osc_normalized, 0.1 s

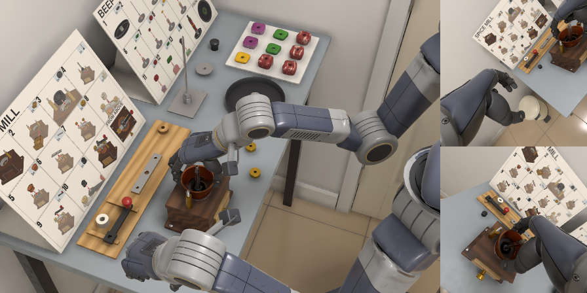R 524 83 122, 0 0 -100, 98 18 0, 63, tips 16 8 124, 24 86 125, 6 85 125, -10 42 56, -22 42 51. L 474 351 213, 0 0 -100, -94 34 0, 52, tips 15 -13 124, 23 -80 126, 6 -80 125, -10 -40 66, -22 -39 60. Base. Camera 193 744 1127, 25 -59 -77, -93 -38 -1

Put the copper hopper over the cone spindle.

[0.001, -0.001, -0.013, 0.000, 0.000, 0.000, 0.01, 0.000, 0.000, 0.000, 0.000, 0.000, 0.000, 0.000, 0.000, 0.000, 0.000, 0.000, 0.000, 0.000, 0.000, 0.000, 0.000, 0.000, 0.000, 0.000, 0.000, 0.000, -0.09, 0.000, 0.000, 0.000, 0.000, 0.000, 0.000, 0.000, 0.000, 0.000, 0.000, 0.000, 0.000, 0.000, 0.000, 0.000, 0.000, 0.000, 0.000]
